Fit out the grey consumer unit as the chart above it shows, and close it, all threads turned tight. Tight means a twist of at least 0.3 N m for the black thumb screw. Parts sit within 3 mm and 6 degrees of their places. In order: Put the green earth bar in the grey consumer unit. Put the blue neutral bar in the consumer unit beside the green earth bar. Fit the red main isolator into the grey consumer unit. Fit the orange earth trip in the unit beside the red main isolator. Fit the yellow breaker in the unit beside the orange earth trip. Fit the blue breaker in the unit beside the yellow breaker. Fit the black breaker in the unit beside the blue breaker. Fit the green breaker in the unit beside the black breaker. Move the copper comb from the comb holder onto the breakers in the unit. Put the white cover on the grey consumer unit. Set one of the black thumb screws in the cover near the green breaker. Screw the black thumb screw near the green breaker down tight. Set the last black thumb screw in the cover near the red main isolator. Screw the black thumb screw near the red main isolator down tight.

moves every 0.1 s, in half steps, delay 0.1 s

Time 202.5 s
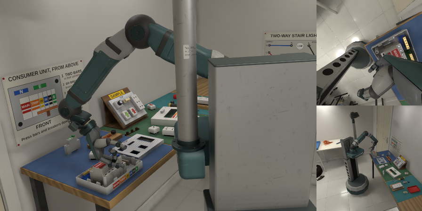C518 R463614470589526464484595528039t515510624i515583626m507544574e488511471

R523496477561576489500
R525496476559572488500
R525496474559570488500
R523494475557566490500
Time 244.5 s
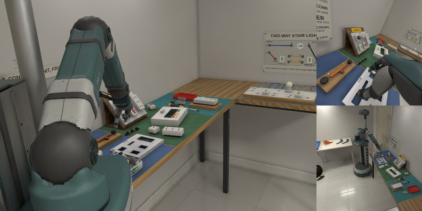C518 R447613550470594516546500589039t515510624i515584625m506544574e449513443

B431501483
B434501484
B438501485
B442501486
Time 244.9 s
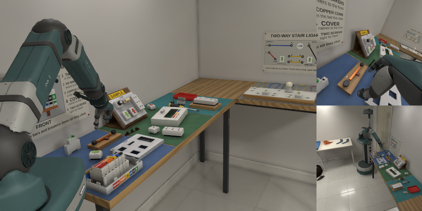C518 R427613551470594517550500587039t515510624i515584625m506544574e424513445

B447501487
B451501488
B456501490
B461501492
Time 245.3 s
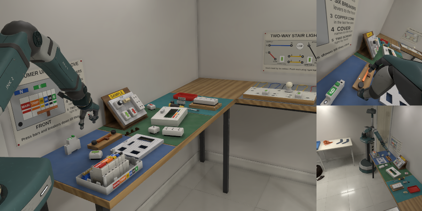C518 R414613553471594518553500585039t515510624i515584625m506544574e409513446

B467501493
B474501494
B480500497
B487500498
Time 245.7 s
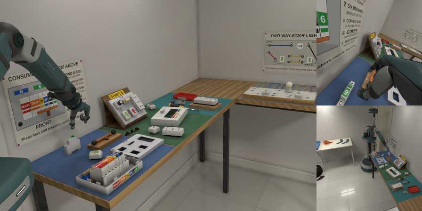C518 R404613554472594519555500584039t515510624i515584625m506544574e397513448

B493500498
hold
hold
hold
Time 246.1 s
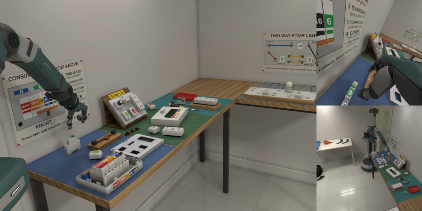C518 R402613554471594519555500583039t515510624i515584625m506544574e393513448

hold
R486512498500498500500
R471524498500496500500
R463534497500494500500
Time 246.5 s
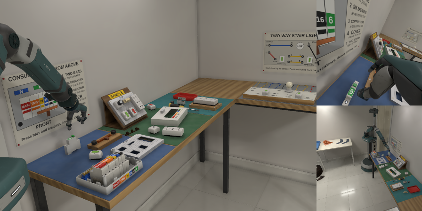C518 R400616554471594518554500584039t515510624i515584625m506544574e392514449

R463538497500494500500
R476532499
R490524499
R496510501
